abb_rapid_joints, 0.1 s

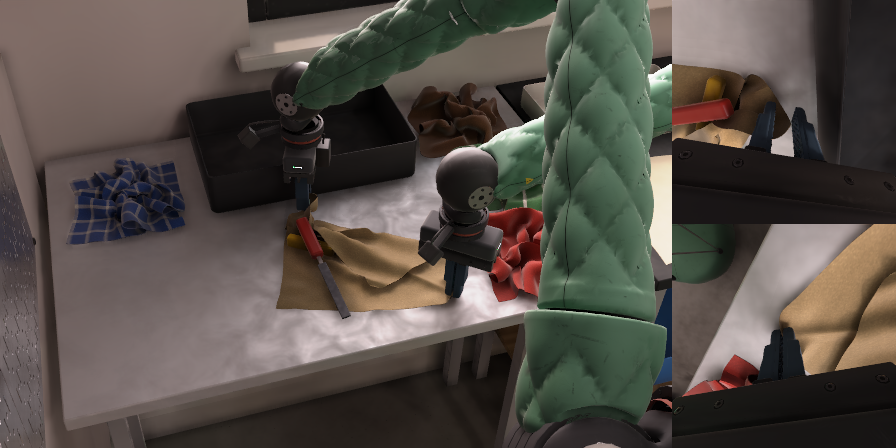R joints 103 2 -100 107 -81 77 -47, 538 258 17, 0 0 -100, 50 86 0, 2. L joints 131 -12 141 103 50 51 23, 749 474 37, 0 0 -100, 98 -17 1, 20. Torso joints 550. Camera -356 519 943, 75 -7 -66, -9 -100 0
T_ROB_R: MoveAbsJ [103.4,2.2,-100.4,107.4,-80.6,77.0,-46.8], vmax, fine, tool0;
T_ROB_R: g_MoveTo 1.8;
T_ROB_L: MoveAbsJ [131.1,-12.2,140.8,103.0,49.7,50.7,22.7], vmax, fine, tool0;
T_ROB_L: g_MoveTo 20.5;
Set_torso [550.0];

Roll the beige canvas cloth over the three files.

T_ROB_R: g_MoveTo 0.5;
